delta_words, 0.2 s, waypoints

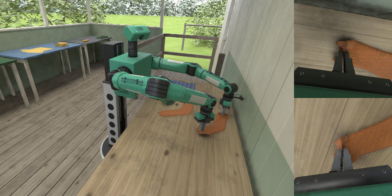R 374 657 837, 0 100 1, 97 -1 25, 4. L 597 662 1036, 0 100 0, -35 0 -94, 4. Base. Camera 1493, 1 47 88, 100 -3 0

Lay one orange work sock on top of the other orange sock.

R left 7 up 48 away 16 tipaway 0 open 2 L left 16 up 46 away 7 tipaway 0 open 2 B500500500
